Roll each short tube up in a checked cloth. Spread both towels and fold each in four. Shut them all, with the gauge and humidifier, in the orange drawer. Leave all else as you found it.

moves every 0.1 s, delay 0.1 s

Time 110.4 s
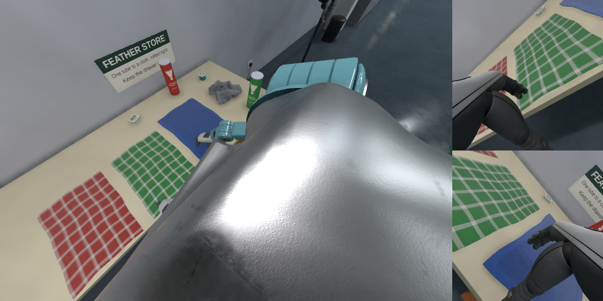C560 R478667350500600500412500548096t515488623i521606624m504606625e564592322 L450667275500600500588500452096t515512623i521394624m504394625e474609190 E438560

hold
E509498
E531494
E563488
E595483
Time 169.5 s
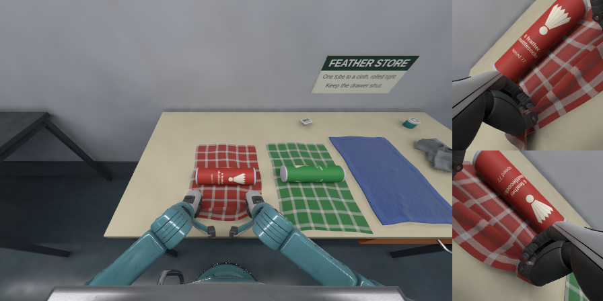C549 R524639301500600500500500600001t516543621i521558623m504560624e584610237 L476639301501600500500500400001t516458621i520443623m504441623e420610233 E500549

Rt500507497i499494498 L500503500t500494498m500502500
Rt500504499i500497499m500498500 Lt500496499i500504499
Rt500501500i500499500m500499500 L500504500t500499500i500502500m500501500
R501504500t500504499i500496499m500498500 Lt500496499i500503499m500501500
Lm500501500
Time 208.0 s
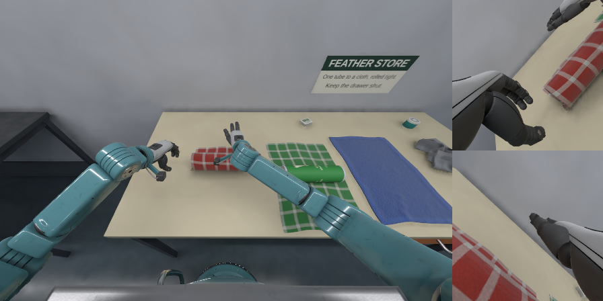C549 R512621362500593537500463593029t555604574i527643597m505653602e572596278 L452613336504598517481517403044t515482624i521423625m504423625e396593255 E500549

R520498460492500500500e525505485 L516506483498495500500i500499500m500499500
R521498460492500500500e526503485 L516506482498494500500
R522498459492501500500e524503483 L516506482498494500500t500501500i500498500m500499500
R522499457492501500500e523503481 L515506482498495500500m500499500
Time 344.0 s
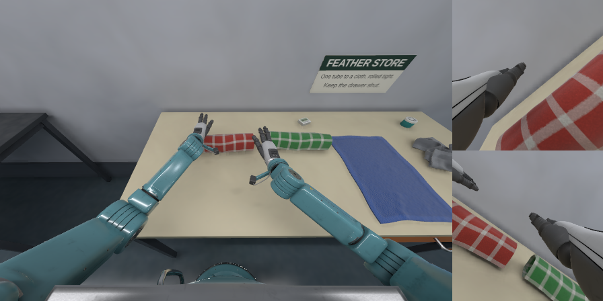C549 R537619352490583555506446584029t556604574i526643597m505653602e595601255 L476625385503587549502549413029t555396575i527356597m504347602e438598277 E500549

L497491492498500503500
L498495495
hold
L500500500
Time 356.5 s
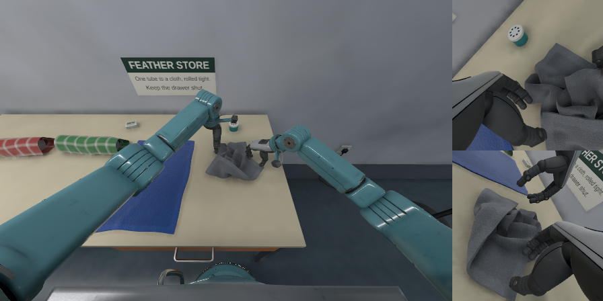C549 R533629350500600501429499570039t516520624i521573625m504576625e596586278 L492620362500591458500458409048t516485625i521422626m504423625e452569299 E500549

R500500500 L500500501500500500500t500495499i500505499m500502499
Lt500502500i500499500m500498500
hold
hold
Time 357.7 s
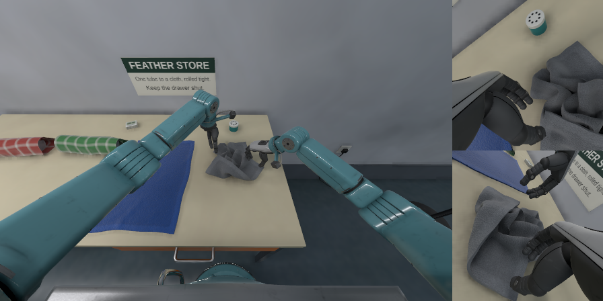C549 R533631351500600501428499569042t515518624i521576625m504575625e595587278 L489620362514589456524454415043t515482624i521424625m504423625e449568300 E500549

R501503500 L496502498498486500500
R500503500 L497502498498485500500
R500502501 L498502498498485499500
R500502501 L498502498498486499500t500499500
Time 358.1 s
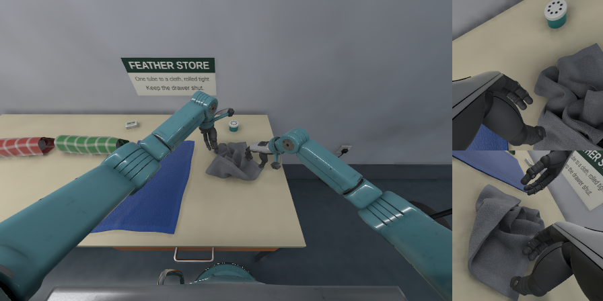C549 R534632351500600501428499569042t515518624i521576625m504575625e595587278 L488621361524587458542451423043t515483624i521424625m504424625e449570299 E500549

R500503500500500501500 L498502498498486499500
R500503500 L498503497498485499500
R500503500 L499503497498485499500
R500503500 L499503497498486500500
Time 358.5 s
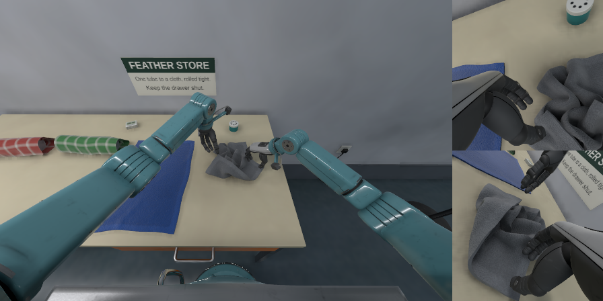C549 R534633351499600501428499570042t515518624i521576625m504575625e595588277 L488622360535586462557448436042t515482624i521424625m504424625e449571298 E500549

R500504500 L500503497499490500500
R500503500 L500504497499495500500
R500503500 L501506497499498500500
R500503500 L503507497
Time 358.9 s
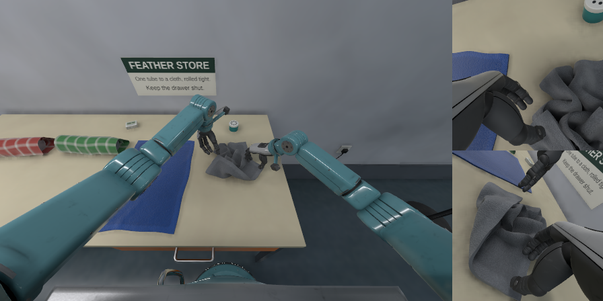C549 R534634351499600501428499569042t515518624i521576625m504575625e595588277 L488624359539585465564447444042t516482624i521424625m504424625e449573298 E500549

R500504499 L504508497
R500504500 L505509497e497502498
R500503500 L505509497e496501499
R500502500 L503508497e498501500
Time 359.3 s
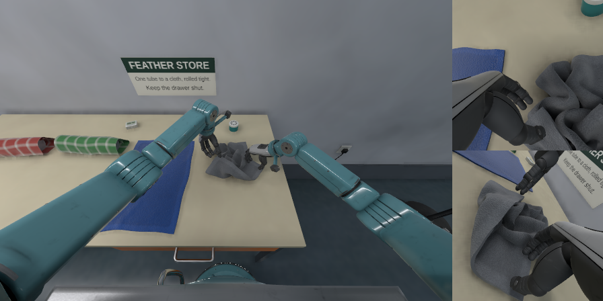C549 R534636351499600501428499569042t515518624i521576625m504575625e594588277 L490627357539585465564447444042t516482624i521424625m504424625e449574297 E500549

R500502500 L503506498
Ri501499500 L502504498
L502502499
R500501500
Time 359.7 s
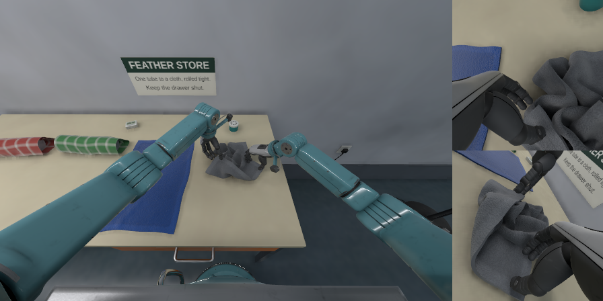C549 R534636351499600501428499569042t515518624i521576625m504575625e594589277 L491630356539585465564447444042t516482624i521424625m504424625e449574297 E500549

hold
Ri500500501
Lm500499500
L501500499t500496500i500503500m500501500
L502500498t500498500i500502500
L503501497t500496500i500503500
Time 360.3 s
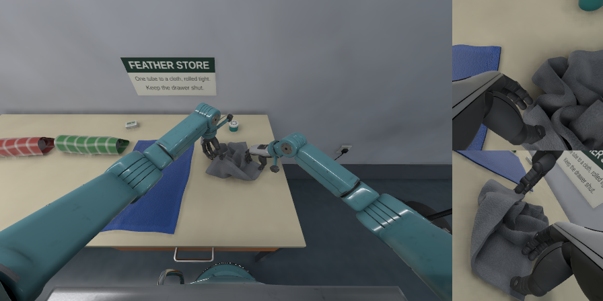C549 R534636351499600501428499570042t515518624i522576626m504575625e594589277 L491630356539585465564447444040t516480624i521425625m504424625e449574297 E500549

L504501497t500490498i500506499m500504500
Ri499500499 L504501497500500499500t499500500i500501500m500500501
L503501497t500495499i500504500m500502500
L502501498t500503501i500499501m500502500
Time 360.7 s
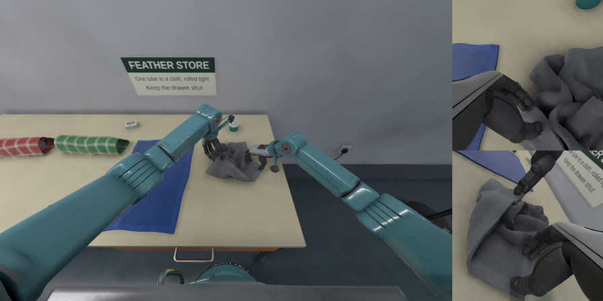C549 R534636351499600501428499570042t515518624i521576625m504575625e594589277 L493630355540585465564447444032t515475624i521429625m504426625e449575296 E500549

L503500499t500498500i500502500
L503500499t500502501i501500500
L501500499501500500500t500498500i500503500
L500500499t500492498i500507498m500503499
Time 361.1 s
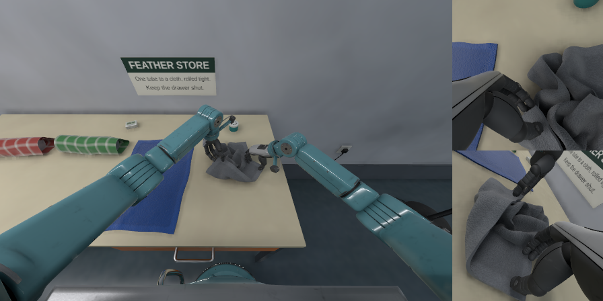C549 R534636351499600501428499569042t515518624i521576625m504575625e594589277 L494630354540585465564447444031t515475624i521430625m504429625e450576296 E500549

L500501499t500499500i500501500m500501500
Lt500502501m500502501
L501500500m500501501
Ri501500500 Lt500499500i500501500m500502500
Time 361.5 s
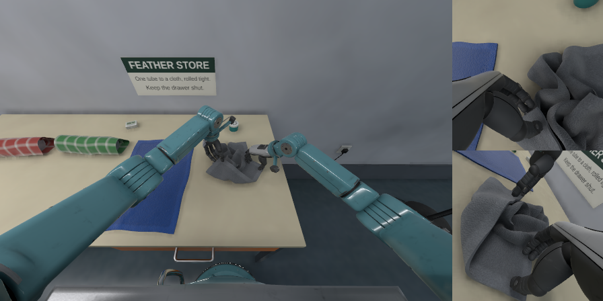C549 R534636351499600501428499569042t515518624i521576625m504575625e594589277 L494630354540585466564447444027t515474624i521432625m504430625e449577295 E500549

Ri501499501
Lt501488497i500507498m500504498
Lt500499500i500501500m500501500
Lt500492498i500505499m500503499
L499500500t501486496i499509498m500505499
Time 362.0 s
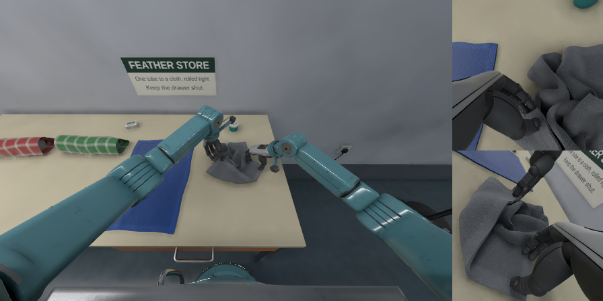C549 R534636351499600501428499570042t515518624i521575626m504575625e594589277 L494630354540585466564447444017t516467623i521436624m504434624e449576296 E500549

Ri500500499 Lt502478492i499514495m500508497
L499500501t503478491i499514495m500509498
L499499502t502481491i500513495m500507498
Ri499501500 L498498502t502481491i500514495m500505499
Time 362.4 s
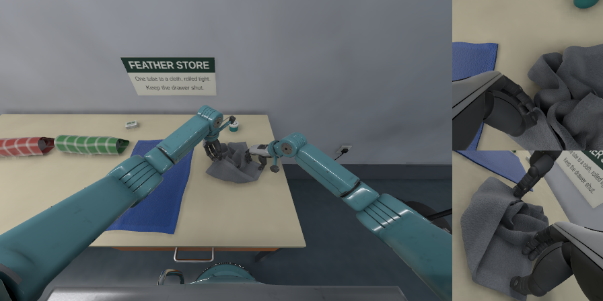C549 R534636351499600501428499570042t515518624i521575625m504575625e594589277 L494630354540585466564447444001t516458621i521442623m504441622e449576296 E500549

L498498502t502480491i499516494m500505499
L498499502
Lt503480490i498517493m501506498
L499500501t503479490i499519493
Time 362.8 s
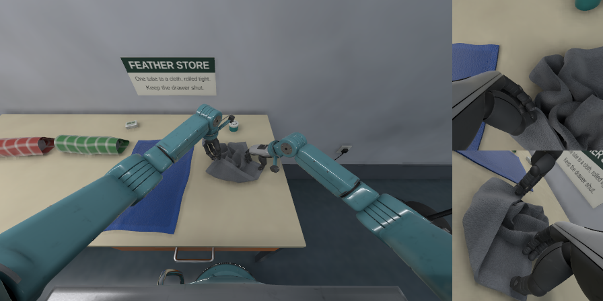C549 R534636351499600501428499569042t515518624i521576625m504575625e594589277 L493630355540585466564447444000t515456621i521442624m504444623e449576296 E500549

hold
Lm500505498
Ri501500501 Lt504478489i501520492m500506498
Lt504477489
Lm500507497
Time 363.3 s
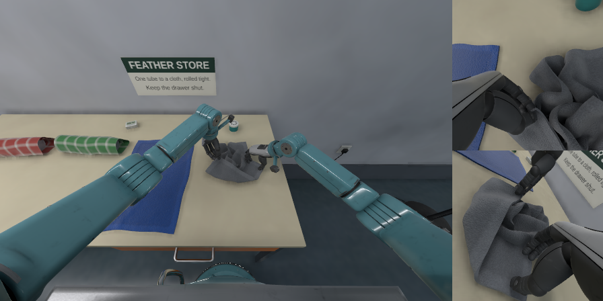C549 R534636351499600501428499569042t515518624i521576626m504575625e594589277 L493630355540585466564447444000t515456621i522443625m504445623e449576296 E500549

Li497519491
Lt504478489
Li497517492
hold
R500501500 Lm501508497
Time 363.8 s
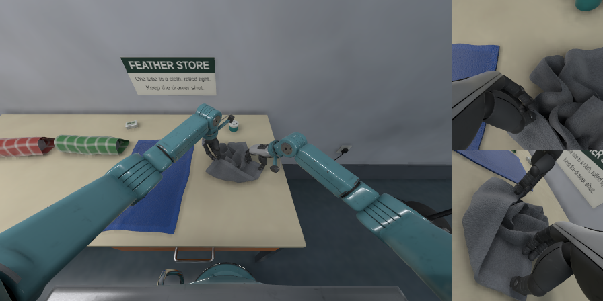C549 R534636351499600501428499570042t515518624i521575626m504575625e594589277 L493630355540585466564447444000t514454621i524447624m504445623e449576296 E500549

R500502500i500501499 Lt505478489
R500503500
Lm500509496
hold
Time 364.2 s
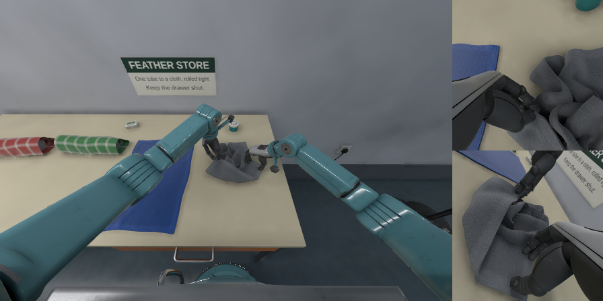C549 R534637351499600501428499570042t515518624i521576625m504575625e594589277 L493630355540585466564447444000t514453621i525450623m505445624e449576296 E500549

Ri499500500
Lt505477488
hold
R500502500 Lm501510496
R500503500i500500501
R500503500
R500503500m500501501 L500500500
R501504500
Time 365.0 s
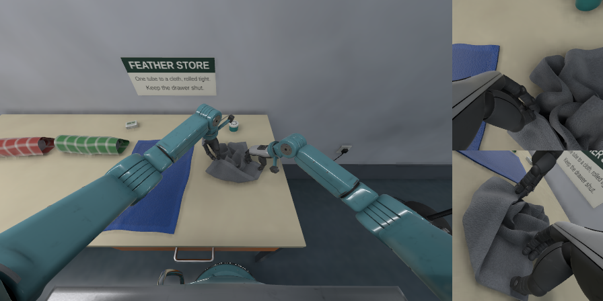C549 R533637351498600501428498569042t515518624i521575626m504575625e594589277 L493629355540585466564447444000t514453621i525450623m504445624e449576296 E500549

hold
Ri501501500
hold
hold
Ri500501500
Rm499501500
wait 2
Rm500500499
R500504500t501508499i500495499m500497499
Rt501516498i500490499m501494499
Rt502521496i499486498m501493499
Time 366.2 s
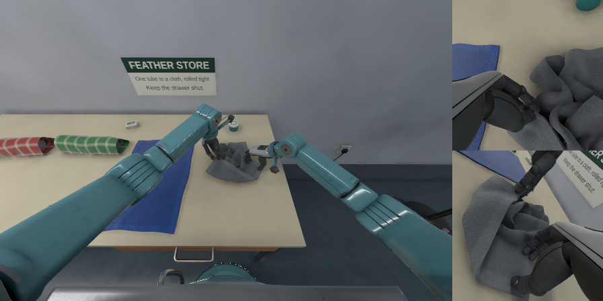C549 R533637351498600501428498570037t515522624i521574625m504574625e594589276 L493630355540585466564447444000t514453621i525450623m504445624e449576296 E500549

Rt502521494i499485497m500491498
Rt501511497i500490498m500494499
R500503500t500502500i500496499m500497500
R499503500t499493503i500501501m500501501
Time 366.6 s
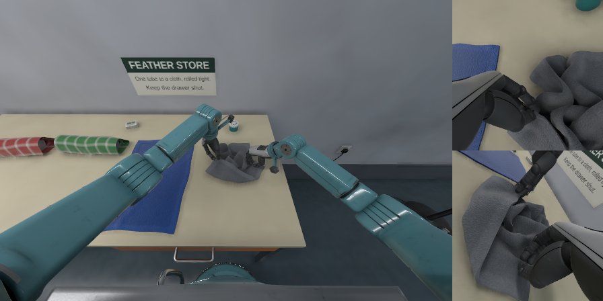C549 R534638351498600501428498570005t517543619i521561623m504564623e594589276 L493630355540585466564447444000t514453621i525450623m504445624e449576296 E500549

R499504500t499486504i500506502m500504502
Rt499484504i501509503m500506502
Rt499488503i501510503
Rt499493501i501510502m500506502
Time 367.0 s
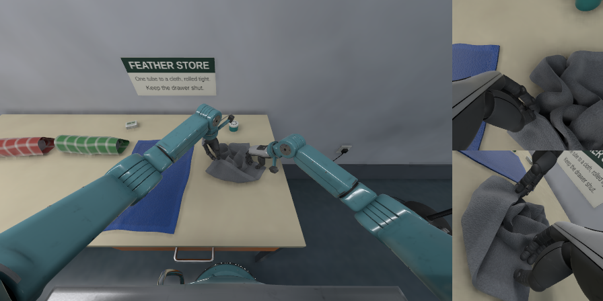C549 R533638351498600501428498570021t516528624i521563624m504567624e593589277 L493629355540585466564447444000t514453621i525450623m504445624e449576296 E500549

Ri501510502
R500504500i500510502m499504502
Rt500501500i500506502m500502501
R500504500t500506499i500499500m500499499
R500504500t501512498i500495499m500496499
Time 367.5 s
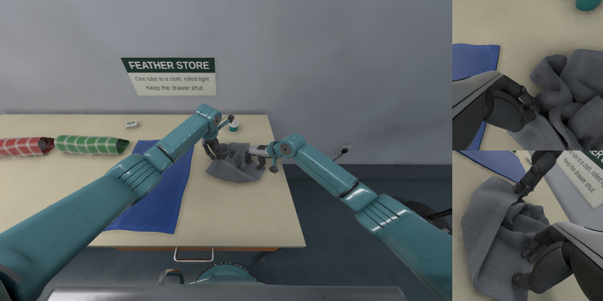C549 R533637351498600501428498570030t515524624i521569625m504570626e594589277 L493629355540585466564447444000t514453621i525450623m504445624e449576296 E500549

Rt501515496i500492498m500495498
Rt501515496i500491498m500495499
Rt501516495i499489497m500494499
R500503500t502514495i499489497m500494499
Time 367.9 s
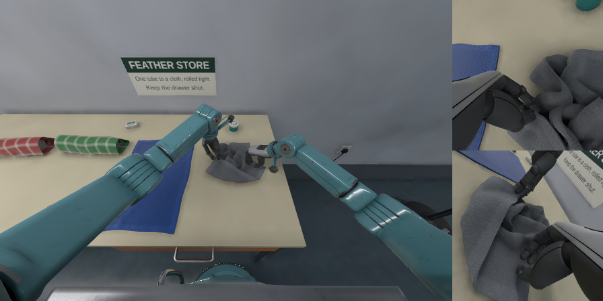C549 R533637351498600501428498570009t516540621i521562623m504565624e593589277 L493630355540585466564447444000t514453621i525450623m504445624e449576296 E500549

Rt501511496i500490497m500495499
R500503500t500503499i500495499
R501504500t500499501i500497500m500499501
Rt500496503i500499501m500501502
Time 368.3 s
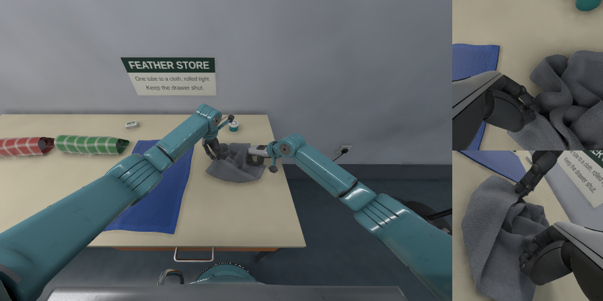C549 R533638352499600501428498570000t516548619i521557623m504559622e593589277 L493629355540585466564447444000t514453621i525450623m504445624e449576296 E500549

Rt500494503i500501501
Rt500495502
Rt500494502i500503501m500502501
R500504500t500493502i500504502m500501501
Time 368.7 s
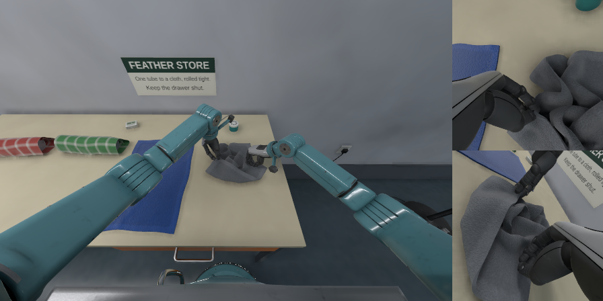C549 R533638352498600501428498569000t516543622i521556623m504559624e593589277 L493629355540585466564447444000t514453621i525450623m504445624e449576296 E500549

Rt499492502
Rt499496501i500503502m500499501
R500505500t500503500i500503501m500501501
R500504501t501513496i500498499m500498499
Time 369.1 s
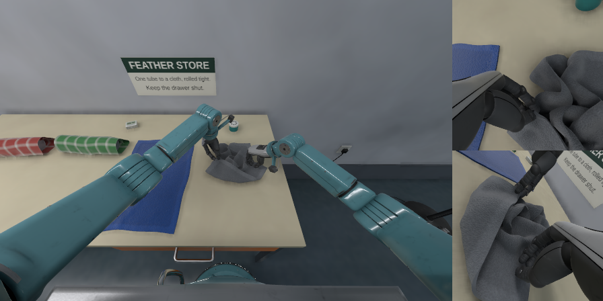C549 R533637352498600501428498569007t515535624i521555624m504559624e593589277 L493629355540585466564447444000t514453621i525450623m504445624e449576296 E500549

R500504500t502521493i500493497m500495498
Rt502521491i500490496m500494497
Rt503520490i499488495m500494497
R500504500i499486494m500495498
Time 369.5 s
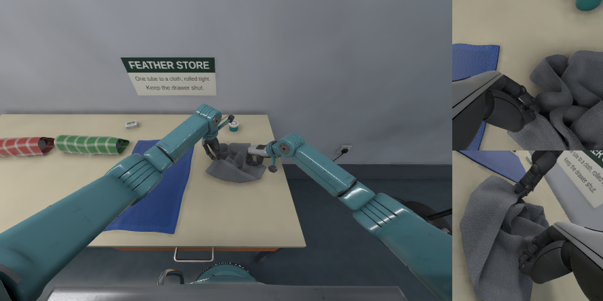C549 R533638352499600501428498569000t515547621i521554623m504554623e593589277 L493630355540585466564447444000t514453621i525450623m504445624e449576296 E500549

Rt504519490
Ri499485494
Rt504519490m501496499
Rt505520490
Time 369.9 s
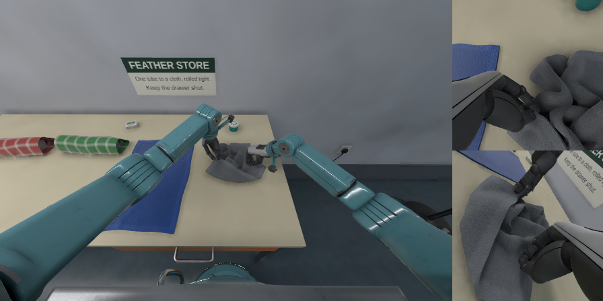C549 R532638352498600501428498569000t513548620i519554623m504552622e592589278 L493629355540585466564447444000t514453621i525450623m504445624e449576296 E500549

Ri501484493
Rm500495498
Rt505521489
Ri499483492
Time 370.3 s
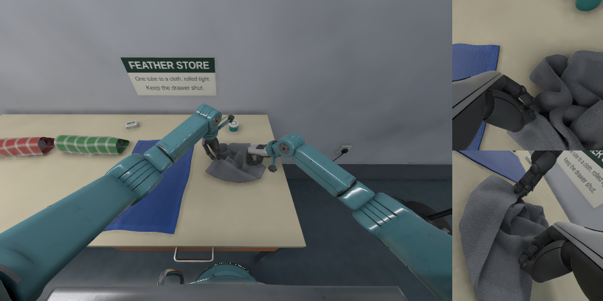C549 R532637352499600501428498570000t514549620i521554624m504552623e592589278 L493630355540585466564447444000t514453621i525450623m504445624e449576296 E500549

hold
Rm501495497
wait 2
R501502500
R501499500
R500495500
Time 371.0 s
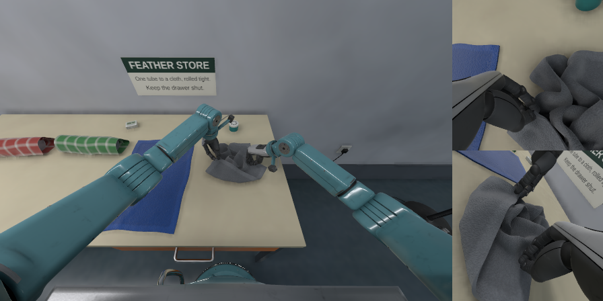C549 R532637352499600501428498569000t514549620i520554624m505552623e593589278 L493629355540585466564447444000t514453621i525450623m504445624e449576296 E500549

R500492500
R500491500
R500490500
R500491500t501492504i501501501m499502502
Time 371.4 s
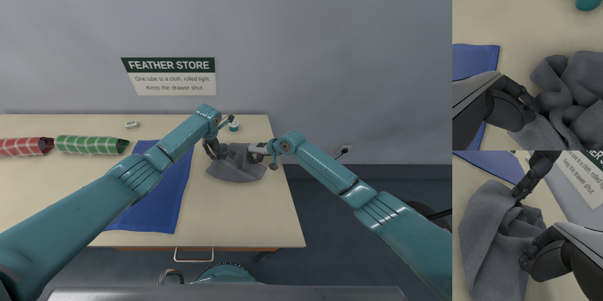C549 R532634352499600501428499569000t514549620i520555624m505552623e593588278 L493629355540585466564447444000t514453621i525450623m504445624e449576296 E500549

R500494500t501495504i501499501m499500502
Ri501497501m499499502
Rt500500502i500495500m500497501
R500500500t500502500i500494499m500495500 L500500500
